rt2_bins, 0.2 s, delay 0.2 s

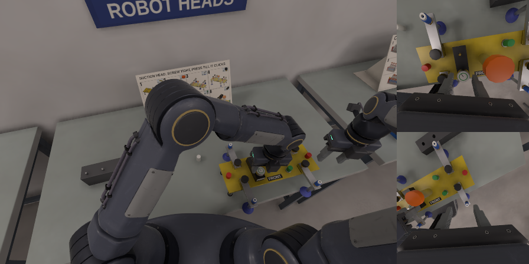R 331 -415 1079, 0 0 -100, -10 -100 0, 50. L 326 -218 995, 0 0 -100, 4 -100 0, 43. Base. Head 1 54. Camera 46 -1 1596, 59 2 -81, 3 -100 0

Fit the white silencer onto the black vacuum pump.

0 138 169 128 128 128 136 147 131 167 142 128 128 127 155 128 128 128 128 128
